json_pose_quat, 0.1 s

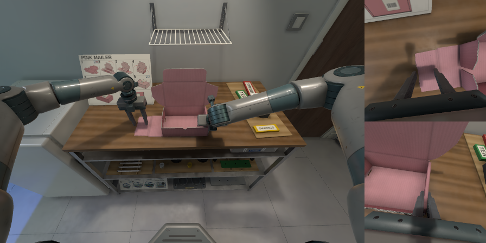R 635 -131 38, 56 0 -83, 0 -100 1, 9. L 664 235 24, 0 -6 -100, 0 -100 6, 58. Base. Head 0 47. Camera 136 1 605, 68 0 -73, 0 -100 0
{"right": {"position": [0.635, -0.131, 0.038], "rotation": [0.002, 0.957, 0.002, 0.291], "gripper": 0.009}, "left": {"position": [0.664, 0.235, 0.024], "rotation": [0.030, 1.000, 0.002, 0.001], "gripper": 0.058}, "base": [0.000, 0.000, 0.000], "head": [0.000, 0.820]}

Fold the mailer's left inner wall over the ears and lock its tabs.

{"right": {"position": [0.635, -0.131, 0.039], "rotation": [0.000, 0.956, 0.002, 0.292], "gripper": 0.000}, "left": {"position": [0.660, 0.235, 0.014], "rotation": [0.030, 1.000, 0.006, 0.001]}}
